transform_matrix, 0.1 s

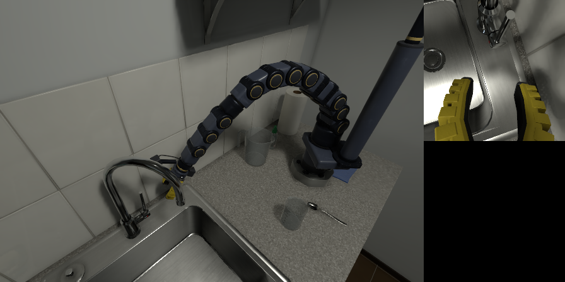R 562 229 157, 53 20 -82, 39 -92 2, 44. Camera 403 641 683, 4 -78 -63, -100 -5 0
matrix: 0.754 0.388 0.530 0.562 0.333 -0.921 0.202 0.229 0.566 0.024 -0.824 0.157; gripper: 0.044

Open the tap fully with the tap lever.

matrix: 0.748 0.364 0.555 0.579 0.292 -0.931 0.217 0.232 0.596 0.000 -0.803 0.134; gripper: 0.042
